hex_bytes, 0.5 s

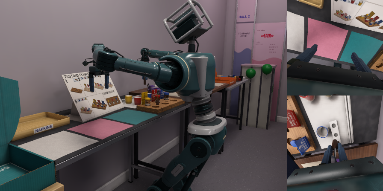R 12 245 1999, 0 100 0, -83 0 56, 19. L -240 220 1349, 0 100 0, 51 0 86, 110. Base. Camera 1263, 0 19 98, 100 0 0

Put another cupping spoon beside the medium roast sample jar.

90E50D78D80180C81BDF8800800800800800800000800800800
